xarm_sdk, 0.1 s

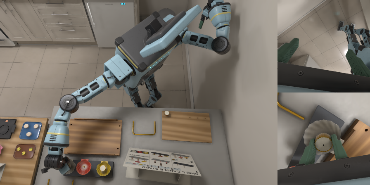R 174 -829 125, 0 -1 -100, -100 4 0, 35. L 130 477 374, -1 0 -100, 0 -100 0, 110. Base. Camera 591 -583 1378, -34 30 -89, 69 73 -2
right.set_servo_cartesian([173.8, -828.7, 125.5, 179.9, -0.5, -92.5])
right.set_gripper_position(270)
left.set_servo_cartesian([130.2, 476.8, 374.3, 179.8, 0.7, -0.1])
left.set_gripper_position(850)
base.move(0.0, 0.0, 0.0)

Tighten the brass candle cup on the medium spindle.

right.set_servo_cartesian([174.8, -828.7, 125.5, 180.4, -0.3, -121.0])
right.set_gripper_position(228)
left.set_servo_cartesian([130.3, 476.6, 374.3, 179.8, 0.7, -0.1])
